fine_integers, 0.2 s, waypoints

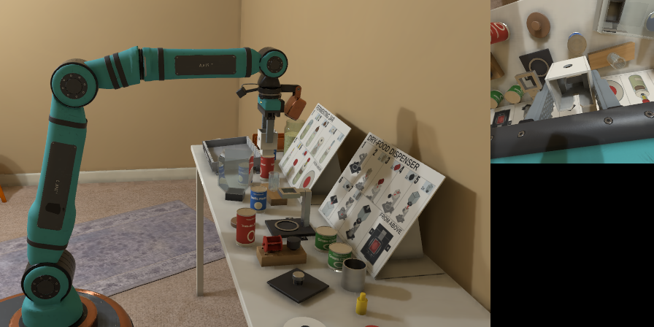R 683 -244 254, 0 1 -100, 41 91 1, 51. Camera -195 -1412 644, 54 78 -31, 83 -56 3
68251,-24380,25387,-6533,-30698,-178,5116

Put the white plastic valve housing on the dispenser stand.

67245,-31787,24789,-6299,-30770,-99,4125
